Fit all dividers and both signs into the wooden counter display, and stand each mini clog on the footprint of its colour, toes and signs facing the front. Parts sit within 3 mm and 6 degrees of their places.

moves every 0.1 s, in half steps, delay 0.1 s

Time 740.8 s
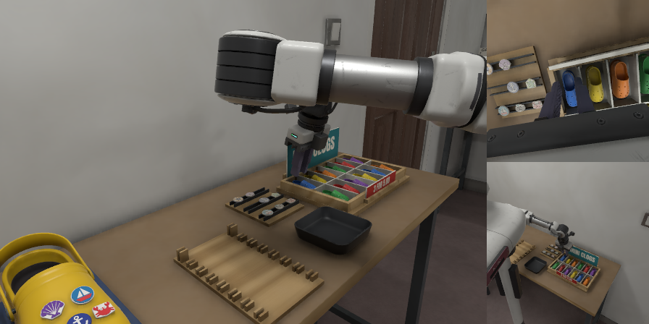C520 R536583457483597517573500569022e505510368

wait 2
R502490500500500500540
R508478500500500498540
R524464501498500496540
R544452504494500494540e511472527
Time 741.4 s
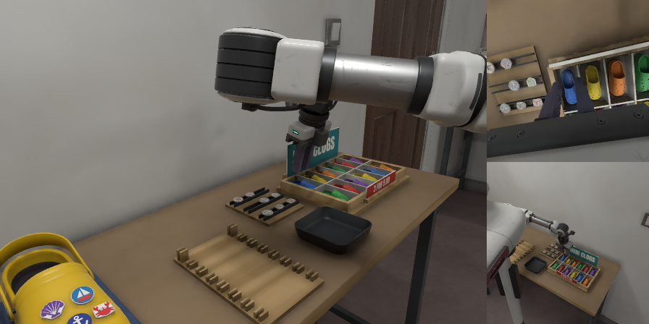C520 R539578458485597517573500569036e505508368

R562444507490500491540e516464541
R574440510489500489540
R580438508489500489540
R582440508489500489531
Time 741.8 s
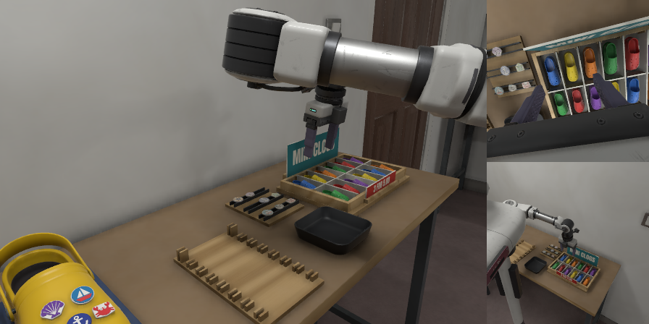C520 R553566459491599509573500569094e509502377

R578442508489500489500
R574446508489500489500
R562458507490500491500e524480541
R550472505492500494500e520484533
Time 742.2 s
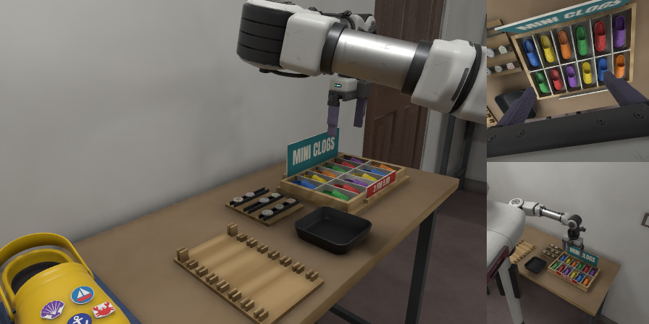C520 R568555461498600501573500569110e514498387

R530490504496500496500e511494519
R516504503
R506506500500500498500
R502502500
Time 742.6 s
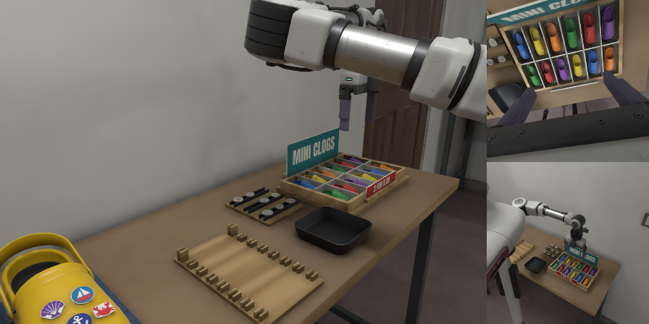C520 R573554461500600500573500569110e516497390

hold
hold
hold
hold
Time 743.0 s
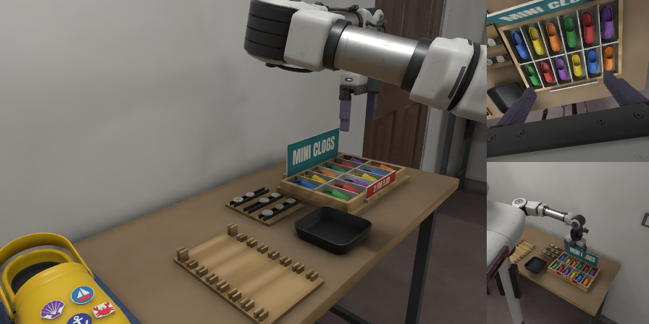C520 R573554461500600500573500569110e516497390

hold
hold
hold
hold
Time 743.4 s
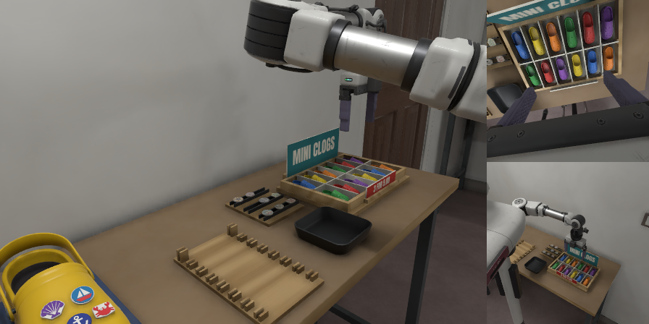C520 R573554461500600500573500569110e516497390

done
